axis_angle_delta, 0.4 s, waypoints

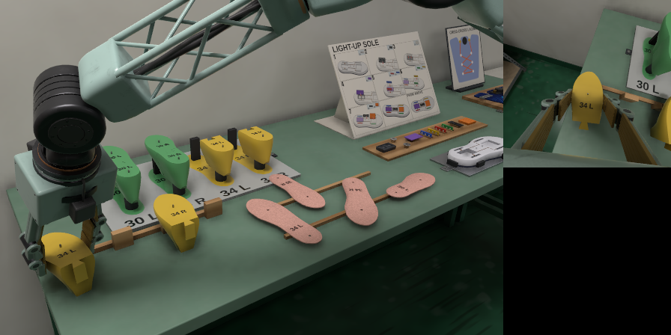R 938 -643 67, 7 -43 -90, -99 -17 0, 75. Camera 1027 97 570, -49 -75 -45, -83 55 0

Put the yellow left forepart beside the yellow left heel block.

position: -2.2 -1.5 5.6; rotation: 0.55 0.78 -0.30 0.6; gripper: 6.6
